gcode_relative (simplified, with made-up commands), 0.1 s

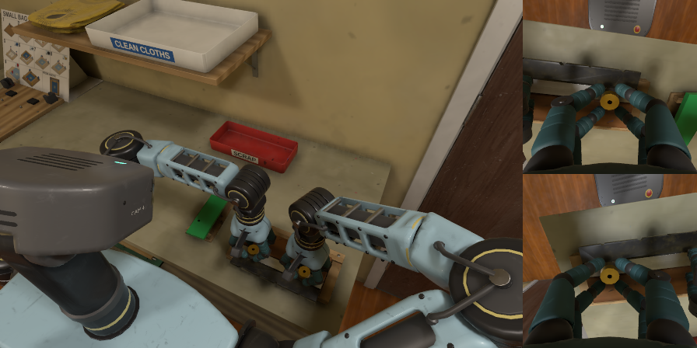R 335 -182 865, 0 0 -100, 17 98 0, 13, tips 19 -14 131, 19 15 131, -19 14 131, -19 -14 131. L 341 -52 865, 0 0 -100, -6 100 0, 13, tips 19 15 131, 19 -14 132, -19 -14 131, -19 15 131. Base. Camera -8 -245 1538, 63 29 -72, 40 -91 -2

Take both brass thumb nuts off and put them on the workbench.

T1 G91 G1 X0.0 Y0.0 Z0.0 A0.0 B0.0 C0.0 S13.7
T2 G91 G1 X0.0 Y0.0 Z0.0 A0.0 B0.0 C0.0 S12.4
